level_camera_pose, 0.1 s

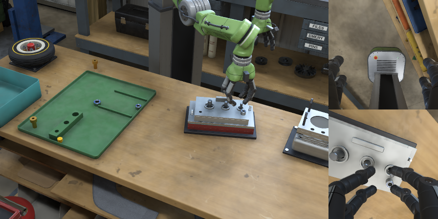R 275 861 1231, 3 100 1, 97 -3 24, 24, tips 19 -20 147, 18 20 147, -18 20 147, -18 -20 147. L 396 849 1565, 0 100 0, -84 0 -54, 126, tips 18 74 147, 18 -74 147, -18 -74 147, -18 74 147. Base. Camera 984, 1 60 80, 100 -2 0
R569715558503600501597497524024t500500500i500500500m500500500r500500500 L599712641500600500416500446126t500500500i500500500m500500500r500500500 B500500500

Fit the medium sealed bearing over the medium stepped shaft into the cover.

R557715561502600501593498535027t500498500i500501500m500502500r500499500
